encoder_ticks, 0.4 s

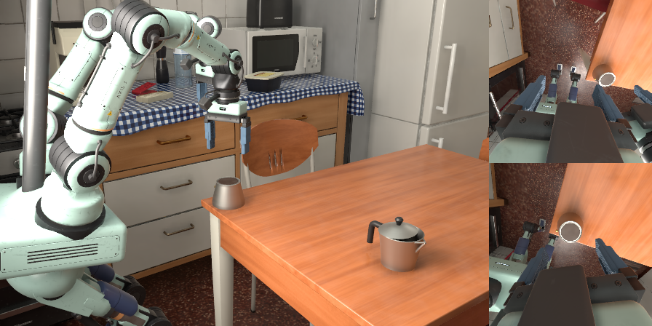R joints -10 7 6 105 -25 65 -6, 318 -163 923, 0 0 -100, 50 -87 0, 94. L joints -35 26 1 75 -22 83 38, 363 -3 996, 0 0 -100, 0 -100 0, 94. Torso joints 242. Camera -313 -1179 1291, 53 78 -33, 83 -56 0
1933,2133,2112,3247,1764,2789,1983,94,1644,2349,2057,2897,1793,2996,2481,94,242

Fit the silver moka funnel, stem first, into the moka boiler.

done
